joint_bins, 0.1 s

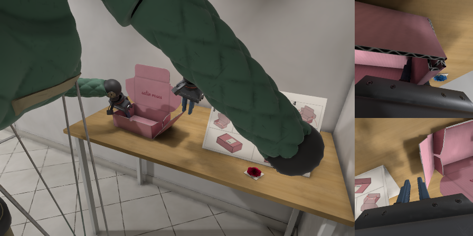R joints 20 44 -42 118 43 -85 56, 624 -208 152, 19 15 -97, 10 98 17, 20. L joints 22 37 -57 105 12 -71 52, 669 158 22, 48 3 -88, 11 99 9, 14. Torso joints 911. Base. Camera -229 -554 562, 82 38 -44, 43 -90 3

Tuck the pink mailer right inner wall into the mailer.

127 127 127 125 126 132 126 46 128 128 128 128 128 128 128 28 128 128 128 128
